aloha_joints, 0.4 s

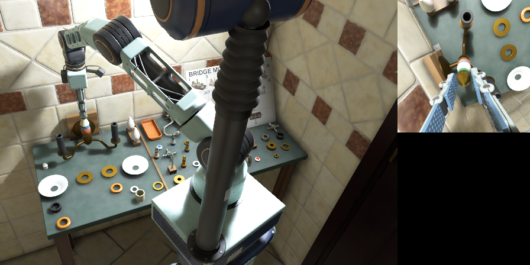R joints -19 58 -22 65 22 60 109, 659 86 203, 0 0 -100, -92 39 0, 30. Torso joints 423. Base. Camera -355 473 1049, 53 -52 -67, -64 -76 9
[-0.339, 1.018, -0.392, 1.141, 0.389, 1.050, 1.900, 0.22, 0.423, 0.000, 0.000, 0.000]

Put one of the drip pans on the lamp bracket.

[-0.342, 1.004, -0.396, 1.140, 0.386, 1.064, 1.906, 0.25, 0.423, 0.000, 0.000, 0.000]
